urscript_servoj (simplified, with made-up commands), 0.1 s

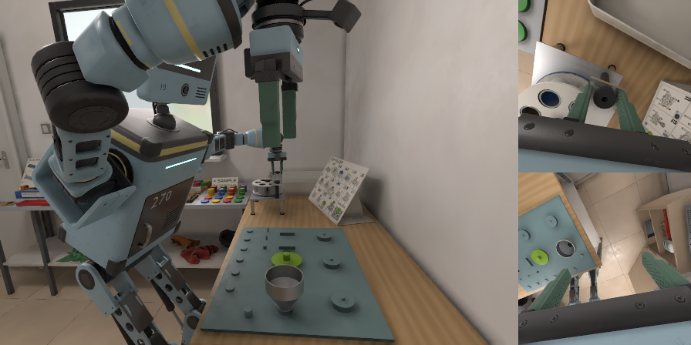R joints 155 34 -105 53 111 -114 20, 569 -348 494, 0 0 -100, 0 -100 0, 110. L joints 94 97 -71 62 -86 87 -103, 294 786 186, 0 0 -100, 93 37 0, 39. Torso joints 400. Base. Camera 644 -705 517, -29 93 -21, 96 29 -4
right: servoj([2.7129, 0.5951, -1.8326, 0.9303, 1.9414, -1.9909, 0.3417])
right: rq_move(0)
left: servoj([1.6347, 1.6892, -1.2354, 1.0743, -1.4932, 1.5246, -1.8049])
left: rq_move(166)
set_torso([0.400])
set_base([0.000, 0.000, 0.0000])

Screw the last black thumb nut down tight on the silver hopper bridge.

left: servoj([1.6024, 1.6902, -1.2104, 1.0750, -1.4881, 1.5204, -1.3329])
